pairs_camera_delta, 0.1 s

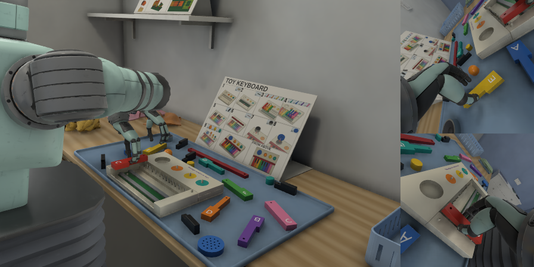R -210 75 1045, -4 95 31, 64 27 -72, 17, tips 13 25 104, 17 54 105, 3 54 105. L -161 23 1253, -4 95 32, -88 -18 43, 32, tips 13 -17 104, 17 -62 105, 3 -62 105. Base. Camera 474, 4 -95 -32

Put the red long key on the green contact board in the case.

R: position x=+0 y=+1 z=+0 rotation rx=-0.1 ry=-0.3 rz=-0.1 grip=-15 thumb thumb_x=+1 thumb_y=+14 thumb_z=-4 index index_x=+0 index_y=-9 index_z=-3 middle middle_x=+0 middle_y=-5 middle_z=-2 | L: position x=+0 y=+0 z=+0 thumb thumb_x=+0 thumb_y=+0 thumb_z=+0 index index_x=+0 index_y=+1 index_z=+0 middle middle_x=+0 middle_y=+1 middle_z=+0 | base forward=+0 left=+0 turn_left=+0.0
